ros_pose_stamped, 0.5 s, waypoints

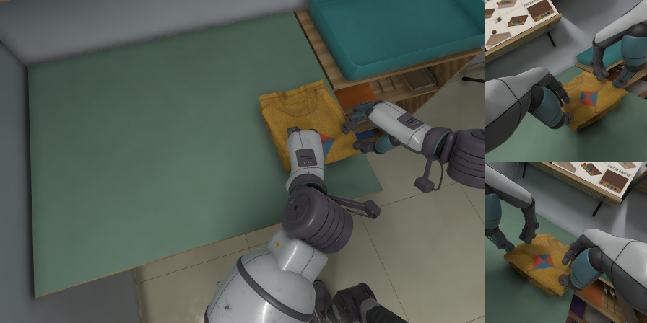R 460 -137 108, 28 19 -94, 94 14 30, 25, tips 21 35 153, 30 81 155, 6 80 155. L 456 8 108, 27 -20 -94, -93 20 -31, 25, tips 22 -35 154, 30 -80 155, 6 -80 155. Base. Camera 259 241 721, 35 -15 -93, -34 -94 2
right_pose: {position: {x: 0.4599, y: -0.1373, z: 0.1079}, orientation: {x: 0.635, y: 0.754, z: 0.162, w: 0.046}}
right_gripper: {position: 0.0247}
right_thumb: {thumb_x: 0.0213, thumb_y: 0.0352, thumb_z: 0.1532}
right_index: {index_x: 0.0296, index_y: 0.0806, index_z: 0.1549}
right_middle: {middle_x: 0.0057, middle_y: 0.0801, middle_z: 0.1545}
left_pose: {position: {x: 0.4556, y: 0.0077, z: 0.1082}, orientation: {x: -0.612, y: 0.772, z: -0.166, w: 0.042}}
left_gripper: {position: 0.0246}
left_thumb: {thumb_x: 0.0216, thumb_y: -0.0352, thumb_z: 0.1536}
left_index: {index_x: 0.0296, index_y: -0.0801, index_z: 0.1547}
left_middle: {middle_x: 0.0056, middle_y: -0.0803, middle_z: 0.1548}
base: {forward: 0.0000, left: 0.0000, turn_left: 0.000}

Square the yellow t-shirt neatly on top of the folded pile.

right_pose: {position: {x: 0.6258, y: -0.1601, z: 0.1098}, orientation: {x: 0.699, y: 0.709, z: 0.066, w: -0.067}}
right_gripper: {position: 0.0248}
right_thumb: {thumb_x: 0.0213, thumb_y: 0.0354, thumb_z: 0.1532}
right_index: {index_x: 0.0298, index_y: 0.0807, index_z: 0.1550}
right_middle: {middle_x: 0.0064, middle_y: 0.0803, middle_z: 0.1547}
left_pose: {position: {x: 0.6176, y: 0.0202, z: 0.1090}, orientation: {x: -0.676, y: 0.731, z: -0.067, w: -0.069}}
left_gripper: {position: 0.0248}
left_thumb: {thumb_x: 0.0220, thumb_y: -0.0346, thumb_z: 0.1532}
left_index: {index_x: 0.0297, index_y: -0.0807, index_z: 0.1545}
left_middle: {middle_x: 0.0056, middle_y: -0.0801, middle_z: 0.1547}
base: {forward: 0.0001, left: -0.0001, turn_left: 0.000}
